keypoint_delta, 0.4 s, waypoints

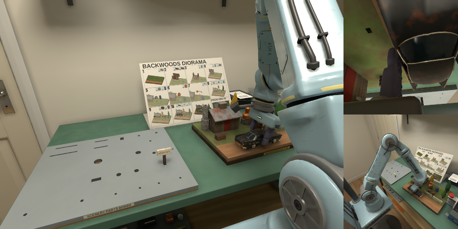R 271 318 562, -20 98 -6, 32 0 -95, 51. Base. Camera 370, -1 39 92, 100 3 0

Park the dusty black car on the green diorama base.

R500508500504500490498499508
